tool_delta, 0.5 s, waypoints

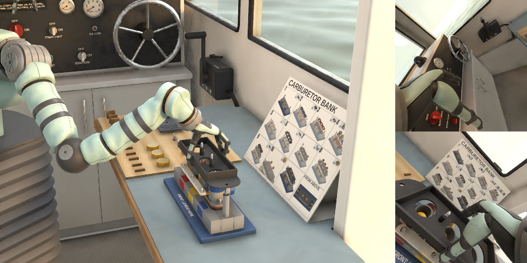R 28 629 1339, 1 100 6, 95 -3 32, 81, tips 12 -13 102, 17 84 106, 4 81 105. L -669 403 2165, 0 100 0, -63 0 -78, 81, tips 13 10 103, 18 -89 104, 3 -89 105. Base. Camera 786, 0 39 92, 100 0 0

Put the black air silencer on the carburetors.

R500499510500500500488t500512503i500496502m500497501 L500500500500500500500 B500500500
